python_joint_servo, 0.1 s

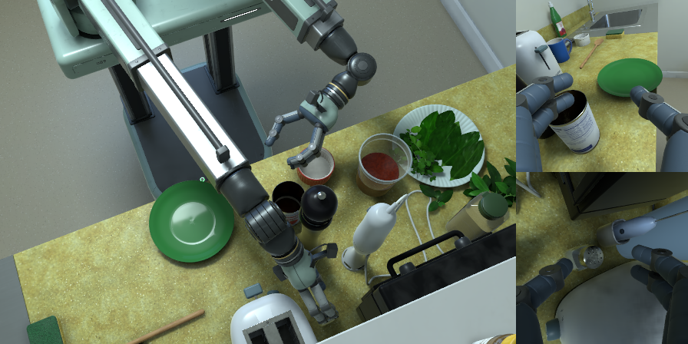R joints -12 91 262 11 -52 17, 858 47 1046, 58 28 -76, 81 -23 54, 61, tips 0 -40 146, 12 38 146, -12 38 146. L joints 20 79 15 76 -85 -25, 539 94 1078, 36 -90 -25, -92 -30 -24, 59, tips 0 38 146, 12 -38 147, -12 -38 147. Torso joints 715. Camera 985 -146 2187, -35 14 -93, 38 92 0
right.servo_j([-0.218, 1.583, 0.262, 0.194, -0.901, 0.293])
right.gripper.move(0.061)
right.move_thumb(0.000, -0.040, 0.146)
right.move_index(0.012, 0.038, 0.146)
right.move_middle(-0.012, 0.038, 0.146)
left.servo_j([0.344, 1.372, 0.015, 1.331, -1.487, -0.434])
left.gripper.move(0.059)
left.move_thumb(0.000, 0.038, 0.146)
left.move_index(0.012, -0.038, 0.147)
left.move_middle(-0.012, -0.038, 0.147)
torso.move(0.715)

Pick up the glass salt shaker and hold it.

right.servo_j([-0.223, 1.547, 0.268, 0.187, -0.870, 0.240])
right.gripper.move(0.062)
right.move_index(0.012, 0.039, 0.146)
right.move_middle(-0.012, 0.039, 0.146)
left.move_thumb(0.000, 0.039, 0.146)
